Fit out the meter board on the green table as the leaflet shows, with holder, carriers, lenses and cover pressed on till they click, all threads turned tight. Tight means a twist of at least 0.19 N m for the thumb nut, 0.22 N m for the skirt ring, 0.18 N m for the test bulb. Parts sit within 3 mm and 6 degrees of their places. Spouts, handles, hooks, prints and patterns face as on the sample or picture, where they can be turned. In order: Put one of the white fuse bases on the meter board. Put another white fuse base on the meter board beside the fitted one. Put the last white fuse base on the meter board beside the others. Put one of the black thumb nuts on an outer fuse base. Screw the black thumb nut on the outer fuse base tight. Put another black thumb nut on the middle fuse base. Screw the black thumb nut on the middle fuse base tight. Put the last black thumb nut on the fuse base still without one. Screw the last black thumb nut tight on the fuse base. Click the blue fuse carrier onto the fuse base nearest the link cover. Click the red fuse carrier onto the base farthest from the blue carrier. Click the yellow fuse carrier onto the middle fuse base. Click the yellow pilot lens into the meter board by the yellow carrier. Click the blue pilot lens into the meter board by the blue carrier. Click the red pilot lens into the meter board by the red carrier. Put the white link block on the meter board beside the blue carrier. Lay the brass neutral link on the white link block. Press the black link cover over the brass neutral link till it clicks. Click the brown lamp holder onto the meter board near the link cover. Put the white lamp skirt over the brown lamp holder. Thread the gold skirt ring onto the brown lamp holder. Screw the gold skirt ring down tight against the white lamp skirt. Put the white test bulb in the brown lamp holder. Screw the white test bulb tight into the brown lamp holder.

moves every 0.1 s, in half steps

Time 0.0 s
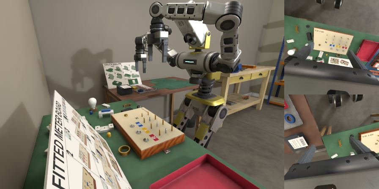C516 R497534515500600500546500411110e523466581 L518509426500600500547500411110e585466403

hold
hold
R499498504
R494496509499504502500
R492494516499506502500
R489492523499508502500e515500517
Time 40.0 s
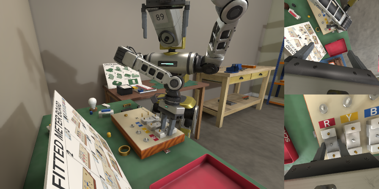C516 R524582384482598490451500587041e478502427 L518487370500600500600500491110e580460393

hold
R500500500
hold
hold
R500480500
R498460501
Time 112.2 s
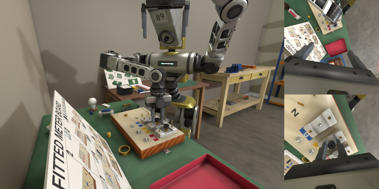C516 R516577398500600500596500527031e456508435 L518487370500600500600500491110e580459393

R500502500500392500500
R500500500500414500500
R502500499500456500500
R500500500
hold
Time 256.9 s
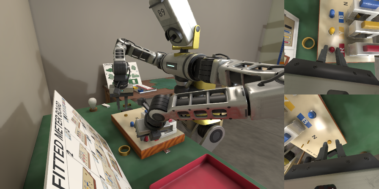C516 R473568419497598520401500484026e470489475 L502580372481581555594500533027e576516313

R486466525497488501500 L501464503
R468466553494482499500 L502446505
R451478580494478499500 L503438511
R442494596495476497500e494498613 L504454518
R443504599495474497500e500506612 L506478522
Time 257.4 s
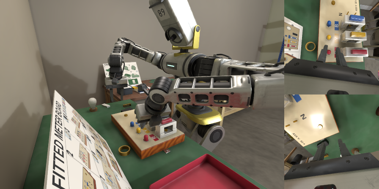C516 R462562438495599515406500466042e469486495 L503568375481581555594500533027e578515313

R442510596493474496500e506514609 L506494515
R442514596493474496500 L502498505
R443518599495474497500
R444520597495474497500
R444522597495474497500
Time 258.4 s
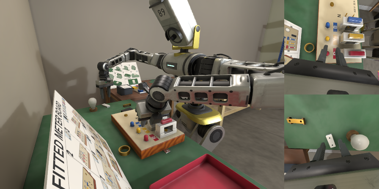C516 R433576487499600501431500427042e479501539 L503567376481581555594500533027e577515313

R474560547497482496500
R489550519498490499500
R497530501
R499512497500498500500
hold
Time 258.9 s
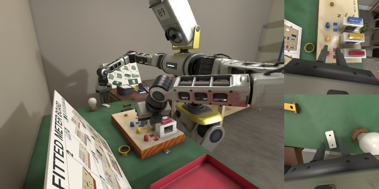C516 R431585492500600500437500423042e479506540 L503567376481581555594500533027e577515313

hold
hold
R502508501
R503518499
R503528499
R500530500
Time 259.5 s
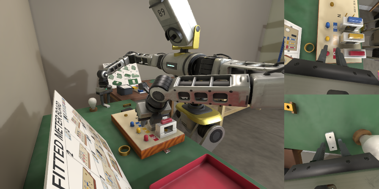C516 R431589491500600500437500423042e479508539 L503567376481581555594500533027e577515313

R500526500
R500518500
hold
hold
R500500500500498500460
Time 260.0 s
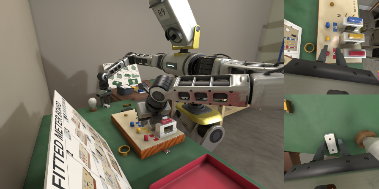C516 R431593491500600500437500423042e478509539 L503567376481581555594500533027e577515313

R500500500500498500460
R500500500500500500470
hold
hold
hold
R501478498500496500500e504484502
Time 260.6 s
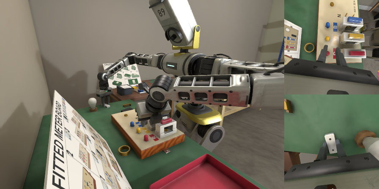C516 R431592492500600500437500422027e478509539 L503567376481581555594500533027e577515313

R508456493500490500500
R532440472502480501500
R558438450500470500500
R572444435500464500500
R580456430500462500500
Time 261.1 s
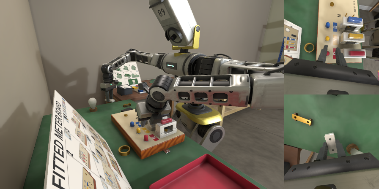C516 R444578480499600500458500409027e480503540 L503567376481581555594500533027e577515313

R584466427500462500500e489476478
R585472426501462498500e482476467
R585476424499462497500e478476461
R585478424498462499500e477474451
R585478424498462499500
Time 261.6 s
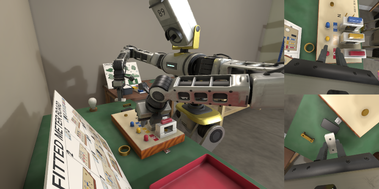C516 R466571460499600500492500400027e475496531 L503567376481581555594500533027e577515313

R585480424500462500500
R585482424501462498500
R587486425499462497500
R587488425498462499500e481478403
R587494425498462499500e487482390
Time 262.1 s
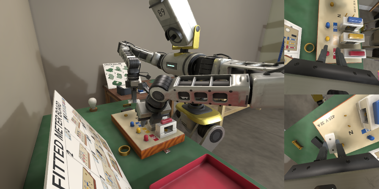C516 R489567440500600500527500404027e469491508 L503567376481581555594500533027e577515313

R585506426500462500500e490494385
R576522432500466500500e495508390
R550536455498474499500e497516423
R522544480498484499500e497522460
R503532495
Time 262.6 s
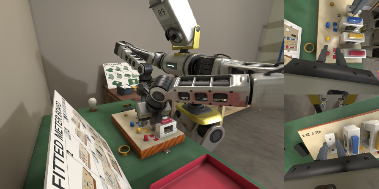C516 R503574428500600500549500413027e467492485 L503567376481581555594500533027e577515313

R498514499
hold
R499502502
hold
hold
hold
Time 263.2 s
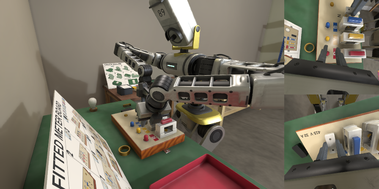C516 R503575428500600500549500413027e467494484 L503567376481581555594500533027e577515313

R500504500501500498500
R499510502
R501512503
R502512501
R500514500
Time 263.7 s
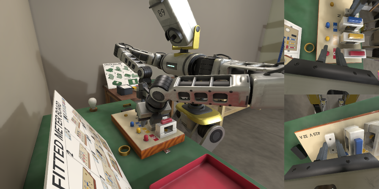C516 R503578428500600500549500413027e466495484 L503567376481581555594500533027e577515313

R500518500
R500520500
R500518500
R500514500
R500510500
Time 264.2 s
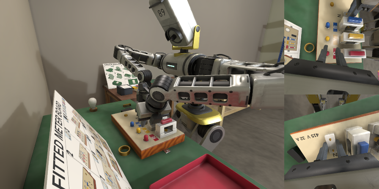C516 R503582428500600500549500413027e466498483 L503567376481581555594500533027e577515313

hold
hold
R499502502500500500510
R499500502500500500509
R500500500
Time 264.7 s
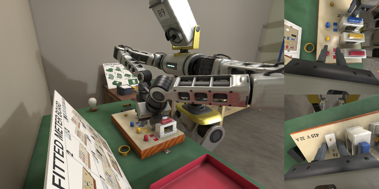C516 R503583429500600500549500413036e466498483 L503567376481581555594500533027e577515313

hold
hold
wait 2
R500480500
R499460502
R493438512
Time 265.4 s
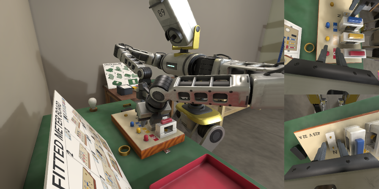C516 R503577429500600500549500413036e466496484 L503567376481581555594500533027e577515313

R487430527500500500495
R472444555e508466584
R458466580e510482611
R451484594e516498628
R449494597
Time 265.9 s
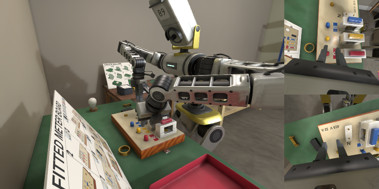C516 R493566447500600499549499413031e469490508 L503567376481581555594500533027e577515313

R449502597
R449506597
R449510597
R449512597e565536606
R449518597e571534594
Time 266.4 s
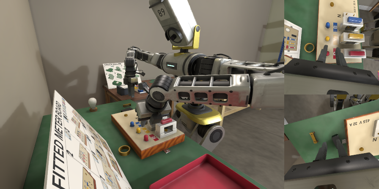C516 R480568473501600499549499413031e482499541 L503567376481581555594500533027e578515313

R450524596
R453540586
R460554572
R476556544
R490548518
